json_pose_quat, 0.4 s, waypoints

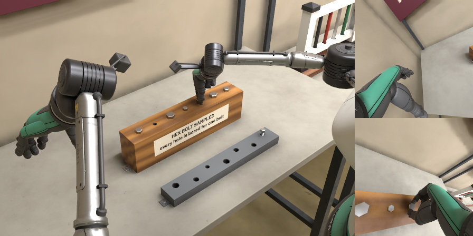R 584 -436 130, -1 0 -100, 60 -80 0, 5, tips 15 33 124, 16 62 125, 7 45 63, -10 43 56, -22 41 51. L 577 144 354, 0 0 -100, -100 0 0, 96, tips 15 12 123, 21 -106 124, 4 -106 125, -13 -107 122, -28 -104 102. Base. Camera 132 515 837, 39 -70 -60, -88 -48 -1
{"right": {"position": [0.584, -0.436, 0.130], "rotation": [0.001, -0.948, -0.319, 0.005], "gripper": 0.005, "thumb": [0.015, 0.033, 0.124], "index": [0.016, 0.062, 0.125], "middle": [0.007, 0.045, 0.063], "ring": [-0.010, 0.043, 0.056], "little": [-0.022, 0.041, 0.051]}, "left": {"position": [0.577, 0.144, 0.354], "rotation": [0.000, 0.707, -0.707, -0.001], "gripper": 0.096, "thumb": [0.015, 0.012, 0.123], "index": [0.021, -0.106, 0.124], "middle": [0.004, -0.106, 0.125], "ring": [-0.013, -0.107, 0.122], "little": [-0.028, -0.104, 0.102]}, "base": [0.000, 0.000, 0.000]}

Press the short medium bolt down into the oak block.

{"right": {"position": [0.583, -0.436, 0.126], "rotation": [0.000, -0.946, -0.323, 0.006], "gripper": 0.008, "thumb": [0.015, 0.032, 0.124], "index": [0.015, 0.064, 0.125], "little": [-0.021, 0.041, 0.052]}, "left": {"position": [0.577, 0.144, 0.355]}, "base": [0.000, -0.001, 0.000]}
